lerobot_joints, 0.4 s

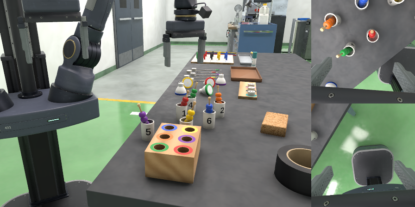R joints -48 41 -9 67 -9 85 42, 438 79 237, 0 0 -100, 0 -100 0, 110. L joints 26 9 -1 89 -18 73 -23, 384 453 182, 0 0 -100, 0 -100 0, 110. Torso joints 439. Camera 1066 16 324, -85 42 -33, 44 90 -1
{"right_j1.pos": -48.4, "right_j2.pos": 41.1, "right_j3.pos": -9.2, "right_j4.pos": 67.3, "right_j5.pos": -9.1, "right_j6.pos": 85.3, "right_j7.pos": 42.5, "right_grip.pos": 100, "left_j1.pos": 25.5, "left_j2.pos": 8.7, "left_j3.pos": -1.2, "left_j4.pos": 89.5, "left_j5.pos": -18.5, "left_j6.pos": 73.4, "left_j7.pos": -22.7, "left_grip.pos": 100, "t1.pos": 438.7}

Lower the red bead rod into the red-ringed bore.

{"right_j1.pos": -48.3, "right_j2.pos": 41.2, "right_j3.pos": -9.2, "right_j4.pos": 67.1, "right_j5.pos": -9.1, "right_j6.pos": 85.5, "right_j7.pos": 42.4, "right_grip.pos": 100, "left_j1.pos": 25.0, "left_j2.pos": 12.3, "left_j3.pos": -1.2, "left_j4.pos": 86.8, "left_j5.pos": -17.8, "left_j6.pos": 74.4, "left_j7.pos": -20.0, "left_grip.pos": 64, "t1.pos": 438.7}
